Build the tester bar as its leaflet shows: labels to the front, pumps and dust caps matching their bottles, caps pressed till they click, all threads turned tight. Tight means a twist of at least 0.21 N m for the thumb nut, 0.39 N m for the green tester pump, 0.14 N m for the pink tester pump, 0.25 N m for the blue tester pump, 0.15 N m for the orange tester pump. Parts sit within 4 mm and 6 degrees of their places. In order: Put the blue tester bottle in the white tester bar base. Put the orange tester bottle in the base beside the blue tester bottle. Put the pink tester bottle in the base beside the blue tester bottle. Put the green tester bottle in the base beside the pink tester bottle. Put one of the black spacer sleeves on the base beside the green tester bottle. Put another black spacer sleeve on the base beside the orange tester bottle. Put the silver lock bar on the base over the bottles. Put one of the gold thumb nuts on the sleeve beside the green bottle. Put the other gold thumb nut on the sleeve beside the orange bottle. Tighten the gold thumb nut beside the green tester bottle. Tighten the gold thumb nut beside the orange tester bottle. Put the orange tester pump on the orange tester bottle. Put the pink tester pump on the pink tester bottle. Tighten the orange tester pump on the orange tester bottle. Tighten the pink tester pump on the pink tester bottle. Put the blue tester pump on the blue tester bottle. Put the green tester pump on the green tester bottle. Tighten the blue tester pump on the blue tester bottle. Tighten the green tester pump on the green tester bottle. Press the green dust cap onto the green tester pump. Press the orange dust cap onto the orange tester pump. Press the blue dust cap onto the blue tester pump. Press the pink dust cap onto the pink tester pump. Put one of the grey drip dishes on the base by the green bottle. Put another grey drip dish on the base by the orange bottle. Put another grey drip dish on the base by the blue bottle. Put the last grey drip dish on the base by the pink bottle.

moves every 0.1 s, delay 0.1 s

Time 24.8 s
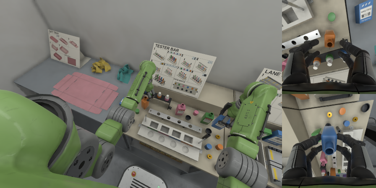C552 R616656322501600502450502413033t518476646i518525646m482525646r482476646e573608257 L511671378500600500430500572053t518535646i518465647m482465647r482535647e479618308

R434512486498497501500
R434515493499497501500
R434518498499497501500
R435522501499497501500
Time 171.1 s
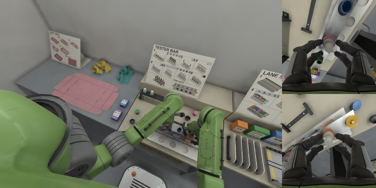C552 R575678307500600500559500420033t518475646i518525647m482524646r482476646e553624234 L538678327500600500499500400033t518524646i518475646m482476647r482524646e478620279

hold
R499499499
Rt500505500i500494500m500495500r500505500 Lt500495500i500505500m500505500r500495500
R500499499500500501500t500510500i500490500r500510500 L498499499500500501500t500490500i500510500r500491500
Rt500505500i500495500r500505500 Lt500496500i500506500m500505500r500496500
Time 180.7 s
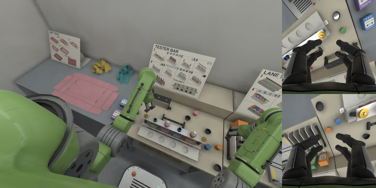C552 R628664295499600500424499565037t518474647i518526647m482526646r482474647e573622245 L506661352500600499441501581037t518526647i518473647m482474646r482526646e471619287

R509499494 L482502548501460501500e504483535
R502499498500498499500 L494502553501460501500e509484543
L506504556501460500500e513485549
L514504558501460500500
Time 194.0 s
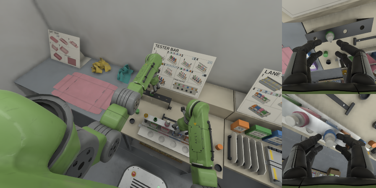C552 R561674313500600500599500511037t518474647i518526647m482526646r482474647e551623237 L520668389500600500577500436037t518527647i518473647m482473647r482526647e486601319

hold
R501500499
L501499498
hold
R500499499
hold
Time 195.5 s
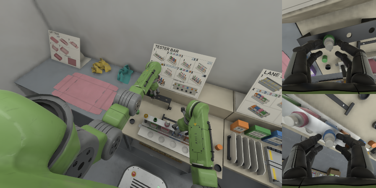C552 R561675313500600500599500511037t518474647i518526647m482526646r482474647e551622237 L520682388500600499577500436036t518527647i518474647m482473647r482526647e487605320

hold
hold
hold
Lt500494500i500505500m500506500r500494500
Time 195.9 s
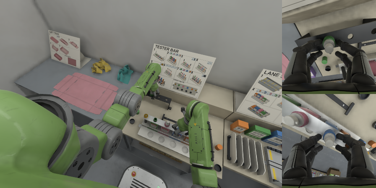C552 R561675313500600500599500511037t518474647i518526647m482526646r482474647e551622237 L521684388500600500577500436036t518527647i518474647m482473647r482526647e487606320

Lm500511500
L499499499t500494500i500505500m500506500r500494500
Lt500499500i500501500m500506500r500494500
Lt500497499i500504499m500503499r500497499
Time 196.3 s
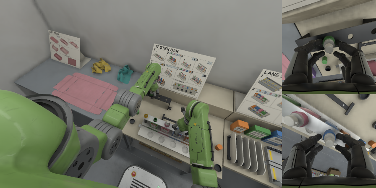C552 R561675313500600500599500511037t518474647i518526647m482526646r482474647e551622237 L520684389500600500577500436029t518522647i518477647m482481647r482521647e487606320

Lt500493497i500509497m500507497r500493497
Lt500491497i500512496m500509496r500492496
hold
L500492499i500512497
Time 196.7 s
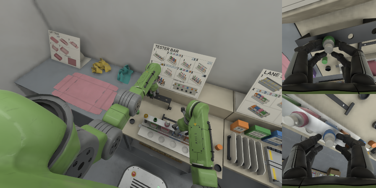C552 R561675313500600500599500511037t518474647i518526647m482526646r482474647e551622237 L520684388500600500577500436027t518521646i518477647m482489644r482513644e487606320

L500480499m500502500r500498500
Re500499501 L500464498e499494498
L499450498e499489498
Re500502502 L500441498
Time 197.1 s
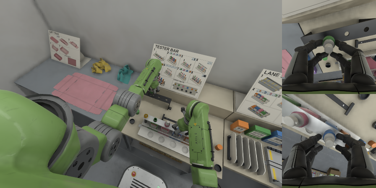C552 R561675313500600500599500511037t518474647i518526647m482526646r482474647e551622237 L520674388500600500577500436027t518521647i518478647m482492643r482510643e486604319

L500437496
L500447482
L501463462
L501480444
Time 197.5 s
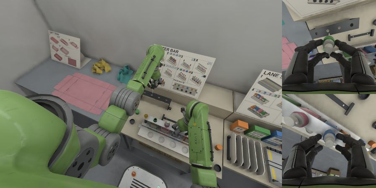C552 R561676313499600500599501511037t518474647i518526647m482526646r482474647e551624237 L521651384501600501577500436027t518521647i518478647m482492643r482510643e486597316

L501489436e489509455
L501493434
L501495435
L502495436
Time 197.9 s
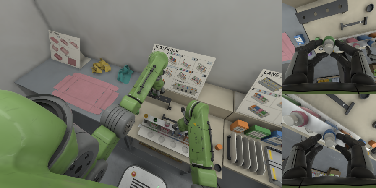C552 R561675314499600500599501511037t518474647i518526647m482526646r482474647e552623238 L521646359501600502577501436027t518521647i518478647m482492643r482510643e480599297

L502498437
L501502446
L500510461
L500513476
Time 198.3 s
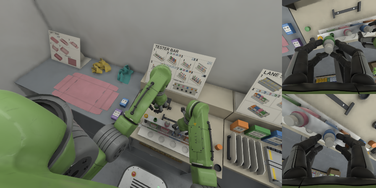C552 R561675314499600500599501511037t518474647i518526647m482526646r482474647e552623238 L521645335501600502577501436027t518521647i518478647m482492643r482510643e474609281

L500510489
L500505497
hold
hold
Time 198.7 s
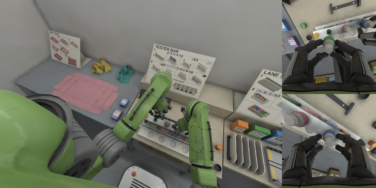C552 R561676314500600500599500511037t518474647i518526647m482526646r482474647e552623238 L521649332500600500577500436027t518521647i518478647m482492643r482510643e472611278

hold
hold
hold
L501506499
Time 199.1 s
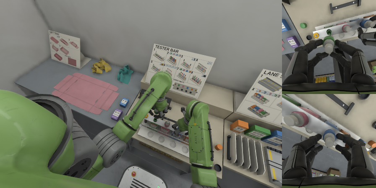C552 R561675314500600500599500511037t518474647i518526647m482526646r482474647e552623238 L521649331500600500577500436027t518521647i518478647m482492643r482510643e472611278

L501513499
L501522499
L500529499
L499537499e497516496
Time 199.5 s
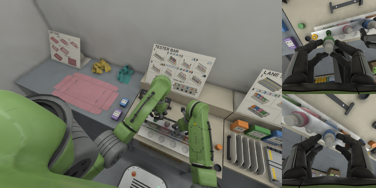C552 R561675314500600500599500511037t518474647i518526647m482526646r482474647e552623238 L522656331500600500577500436027t518521647i518478647m482492643r482510643e472615277

L499541500
L499536499501501500500
L500525499
L500512499
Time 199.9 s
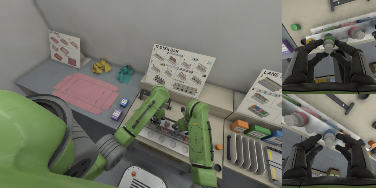C552 R561675314500600500599500511037t518474647i518526647m482526646r482474647e552623238 L522671331500600500576500436027t518521647i518478647m482492643r482510643e471621276

L499504499
hold
hold
hold
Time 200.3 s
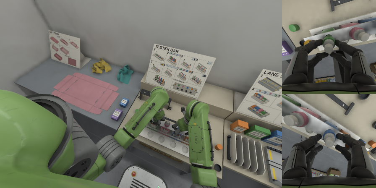C552 R561675314500600500599500511037t518474647i518526647m482526646r482474647e552623238 L522673332500600500576500435027t518521647i518478647m482492643r482510643e470623276

L500502499
L500504499
L500505499
L499504499
L499502499
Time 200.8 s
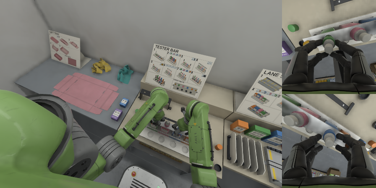C552 R561675314500600500599500511037t518474647i518526647m482526646r482474647e552623238 L522675331500600500576500435027t518521647i518478647m482492643r482510643e470624275

L500501499
hold
hold
R499500499500501500500t500503500i500497500m500498500r500503500 L499500499500501500500i500513496
R499500499500505500500t500505500i500495500m500496500r500505500 L499500500500504500500
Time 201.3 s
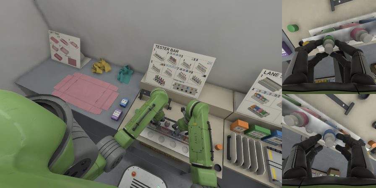C552 R561675314500600500599500511037t518474647i518526647m482526646r482474647e552623238 L522675332500600501576500435027t518521647i518478647m482492643r482510643e470624275

R498499499500514500500t500505500i500495500m500496500r500505500 L497500500500513500500m500501500r500499500
R496499500500524500500t500505500i500495500m500496500r500505500 L496500501500524500500t500492498
R493500501500538500500t501500500i500499500m500496500r500504500 L495501504500538500500i500514495m500501499
R491500502500550499500t500507497i500489496m500491497r500509497 L495501506500548501500i500513496
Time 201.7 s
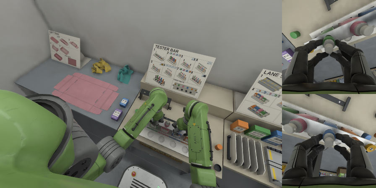C552 R560675314499600500599501485029t518478647i518523647m482522646r482479647e551624238 L521675332500600501558500419027t519521647i518478647m482492643r482509643e470625275

R491500503500556500500t500520492i500470487m500474489r500526488 L496501507500554501500t500492498i500512496m500499500r500501500
R492500505500557500500t500531485i500457476m500463478r500538477 L498501508500556501500t500493498i500511497m500498501
R494499506500558500500t500528486i500460479m500472484r500528483 L500501509500556500500r500502500
R495499507500558500500t500527488i500463482m500482491r500518491 L502500508500556500500
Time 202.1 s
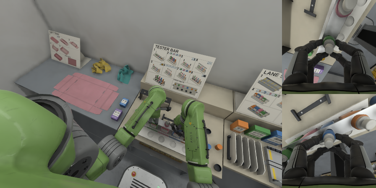C552 R557676316500600500558500419026t518480646i518521646m482506640r482496640e551628240 L520676336500600501484501401027t519521647i518478646m482492643r482510643e471627277

R498499508500558500500t500523490i500468485m500486494r500513494 L503500507500556501500t500492498r500500501
R499499509500558500500t500521492i500470487m500489495r500511495 L505500506500556501500t500491497i500513496m500501499r500498500
R501499508500557500500t500518493i500473489m500491496r500509496 L506501505500555500500m500502499
R502499507500557500500t500517494i500475490m500494497r500506497 L508501503500555500500
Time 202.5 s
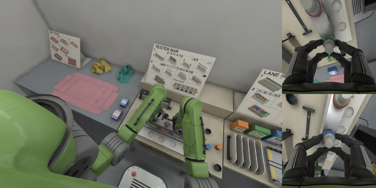C552 R556676320500600500479500402026t518480646i518522646m482506641r482495641e551631244 L522676339500600500418500443027t519521647i518478647m482492643r482510644e473629281

R504499507500557500500t500515495i500478492m500496498r500504498 L508500501501556500500i500512496m500500501r500500499
R506500506500558500500t501514495i500480493m500497499r500503499 L509500500501556500500
R507500504500558500500t501513496i500481494m500498500r500502500 L509501498500556500500
R507500503500558500500i500482494m500499500r500501500 L508500496500555500500
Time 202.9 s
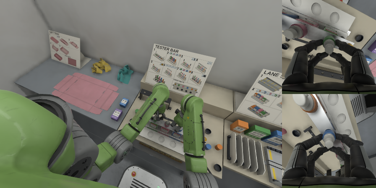C552 R558676322500600500414500450027t518479646i518522647m482507642r482494642e552634248 L525676340500600500402500519027t519521647i518478646m482492644r482509643e476631283

R508500501500558500500t500512496i500483494m500499500r500501500 L508500494500556500500
R509499499500558500500t500511496i500485495m500501500r500499500 L507501493501556500500i501513496m500501499
R508500497500557500500t500510497i500486496m500502501r500498501 L505500492500555500500
R508500495500558500500i500487496m500503501r500497501 L503501491500556500500
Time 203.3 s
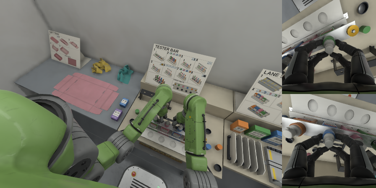C552 R562676323500600500405500530027t519479647i518522647m482508643r482493642e553636250 L528676338499600501445499584027t519521647i518478646m482492643r482509643e478634283

R507500494500558501500t500509497i500488496e502502497 L502501490500556500500t499490497i501514496m500501499r500498500
R506500492500558501500e502499494 L501500490500556500500i501514496m500502499
R504500491500557500500e501499493 L499500490500556500500i501514495e500503498
R502500490500558500500t500511497i500485496m500499500r500501500e500500493 L497501490500556500500i501514496m500501500e495502494
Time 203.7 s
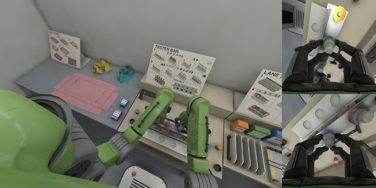C552 R565676320500600500458500591027t519479647i518522647m482510643r482491643e554638248 L529676334499600501523500597027t518521647i518478646m482494643r482508643e477636282

R500499490500558500500i501484495m500498499r500502499e499500492 L495501491500556500500e494501494
R499499491500557500500e499499492 L493501492499555500500t500491497i501513496m500499500r500501500e494502494
R497500491500557500500i501485495e499501493 L492501494499555500500i501512496m500499500e494502495
R495500492500556500500t500509497i501487496m500502501r500498501 L491501495500554500500t500492498i501511497
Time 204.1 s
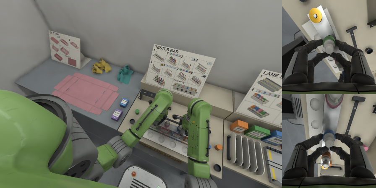C552 R565677317500600500538500592027t519479647i518522647m482509643r482492642e553639245 L527677331500600500586500551027t518521647i518478646m482493643r482509643e475638280

R495500493500548500500t500508497i501488496m500503501r500497501 L492501497500546500500i501512496
R495500495500536500500t500507498i501489497m500504502r500496502 L494501498500535500500t500490497i501514496m500501500r500499500
R497499497500520500500i501490497 L496501499499520500500i501514496
Rt500508497i501488496m500501500r500499500 L498500499i501513496
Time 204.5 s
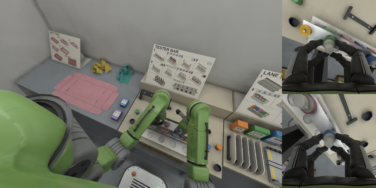C552 R563677315500600500585500553028t518479647i518522647m482512644r482490644e553640243 L524677330500600501600500494027t518521647i518478646m482493643r482509643e473639278

R500500499500501500500t500509497i501488496 Lt500491497i501513496
Ri501488496 Li501512496m500499500r500501500
Rt500510497i501486496m500498499r500502499 Lt500492498i501511497m500498501
Rt500508497i501488496m500497499r500503499 Lt500494499i501508498
R499499499t500503499i500496499m500499500r500501500 Lt500498499i500503499m500501500
R500498500500498500500t500499500i500501500m500502501r500498501 L500500499500497500500t500501500i500499500m500501500
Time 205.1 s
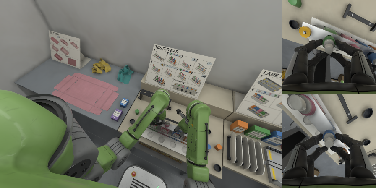C552 R563677314500600500586500551027t518479647i518522647m482510643r482491643e552641242 L524677330500600500600500491027t519521647i518478646m482492644r482509643e473639278

R501499501500487500500t500499500i500501500m500504501r500496501 L502500499500487500500t500501500i500499500m500500499r500501500
R503499502500474500500t500498500i500502500 L504500499500473500500t500502500i500499500m500498500r500502500
R504499504500460500500t500498500i500502500m500504500r500496500 L506499500500459500500t500503500i500498500m500497500r500503500
R504498506500449500500t500497500i500503500m500504500r500496500 L507498502500448500500t500504500i500497500m500496501r500504501
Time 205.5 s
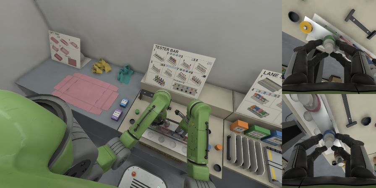C552 R564677315500600500571500571032t518477647i518524647m482514644r482488644e553640243 L525677330500600500599500517032t519523647i518476647m482492643r482510643e474639278

R504498507500443500500t500499500i500501500m500506501r500493501 L507498504500443500500m500497500r500503500
R502498508500443500500i500499500m500506502r500493502 L507498505500443500500t500500499i500499500m500491502r500508502
R500499508501443500500m500506502r500493502 L505498506501443500500t500498500i500502500m500489502r500509502
R498499508501443500500m500505502r500495502 L503498507501443500500m500489503r500509503
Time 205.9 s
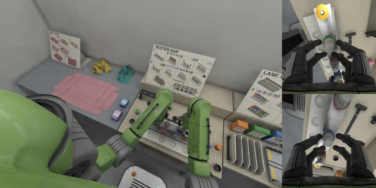C552 R565676319500600500498500600035t518475647i518526647m482520645r482481645e553637246 L528677332499600500556501583036t519526646i518473647m482486644r482516644e476635280

R496499507500443500500m500503501 L501498508501442499500e503496505
R494499506500443500500i500500499r500498500 L499498509500443499500m500496501r500503501
R493499505501442500500m500501500 L498499509500442500500
R491499504501442500500r500499500 L496500507500442500500
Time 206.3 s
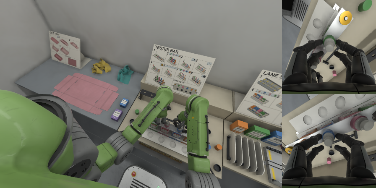C552 R564677322500600500425500566034t518475647i518525647m482523647r482477646e553634248 L529677336500600500476500597033t519524647i518476647m482477646r482523647e477632282

R491499502501442500500 L494499506501442500500r500501500
R491499500500443500500 L492499505500443500500
R490499498500443500500 L491499503500443500500
R490499497500443500500 L492499502500443500500
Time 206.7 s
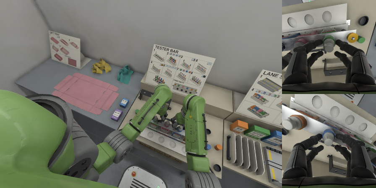C552 R560676323500600500401500488034t518475647i518525646m482524647r482476646e552631248 L526677339500600500412500547033t519524647i518476647m482476647r482524647e476628282

R492500495501443500500 L491500500501443500500
R493500493501442500500 L490499499501442500500
R494500491500443500500r500499500e499498495 L491499496500442500500e494496495
R495499491500443500500 L492499495500443499500
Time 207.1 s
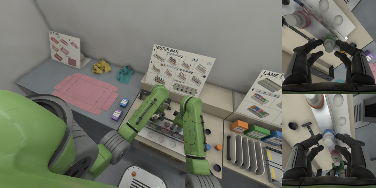C552 R557677321500600500442500419034t518475647i518525646m482524647r482476646e551628246 L523676339499600500406500467033t519524647i518476647m482476647r482524647e474625281

R498500491500443500500 L493501493500443500500
R500500490500442500500 L494501492500442500500
R501500490500443500500 L496500491500443500500
R503500491501445500500 L498500490500445500500
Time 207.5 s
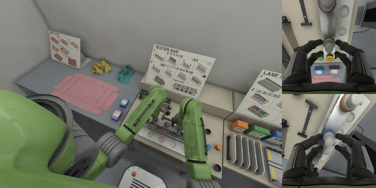C552 R556676318500600500520500402034t518475647i518525646m482524647r482475646e551626242 L520677337500600500461500408033t519524647i518476647m482476647r482524647e472622278

R503500492500453500500 L499500491500453500500
R503500494500465500500 L500500493500464500500
R502500497500480500500 L500500497501480500500
L500500499501493500500
